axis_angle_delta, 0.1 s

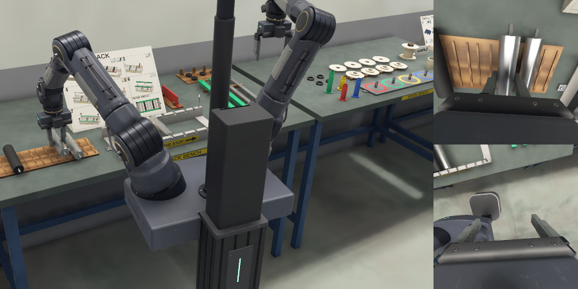R 294 -361 402, 0 0 -100, 0 -100 0, 110. L 541 362 56, 0 -1 -100, 12 -99 1, 35. Base. Camera -1126 573 981, 77 -40 -49, -43 -90 6

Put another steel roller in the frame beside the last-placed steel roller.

right position: 0.0 0.0 0.0; rotation: 0.29 -0.96 -0.03 0.1
left position: 0.0 -2.4 4.1; rotation: -0.03 0.09 1.00 0.5; gripper: 2.6
